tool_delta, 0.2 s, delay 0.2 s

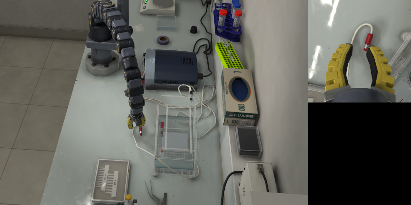R -20 1244 1135, -1 97 25, 96 -6 27, 25. Camera 2105, 3 70 71, 100 -4 0

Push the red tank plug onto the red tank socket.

R506523514499505527498
